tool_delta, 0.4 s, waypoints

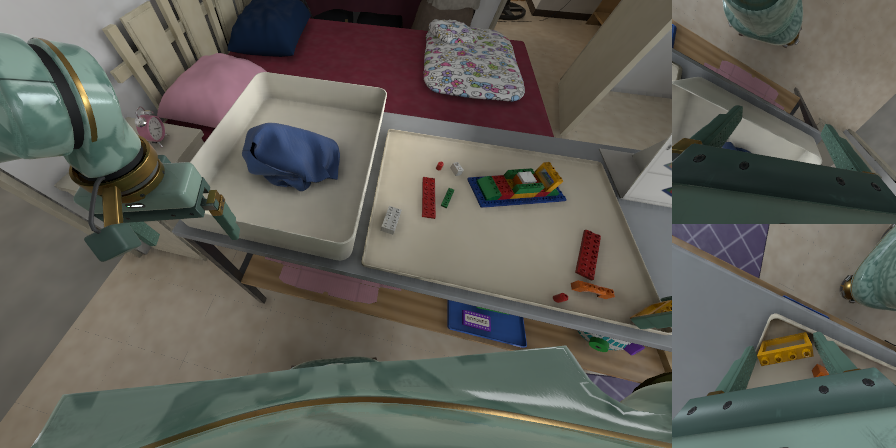R 613 482 91, 0 100 0, -91 0 -41, 80. L -213 317 171, 0 100 0, -100 0 -8, 110. Base. Camera 512, 0 86 51, 100 0 0

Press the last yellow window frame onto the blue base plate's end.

R501500500500500500474 L500500500 B500500500
